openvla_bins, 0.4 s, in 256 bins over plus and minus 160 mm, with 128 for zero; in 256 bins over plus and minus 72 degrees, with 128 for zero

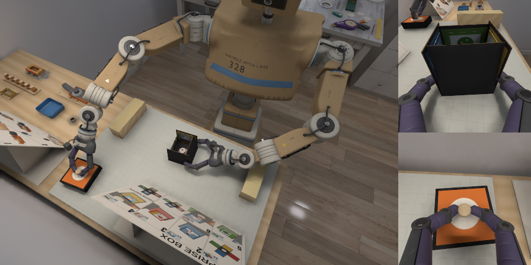R -458 147 811, -33 91 25, -89 -39 23, 16, tips 0 -17 146, 0 16 146. L -30 84 873, -86 -4 51, 35 -79 51, 94, tips 0 60 146, 0 -51 147. Base. Camera 831, 2 -54 -84

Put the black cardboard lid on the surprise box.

136 109 104 128 128 128 3 128 128 128 128 128 128 128 128 128 128 128 128 160 128 128 128 128 128 128 128 128 128
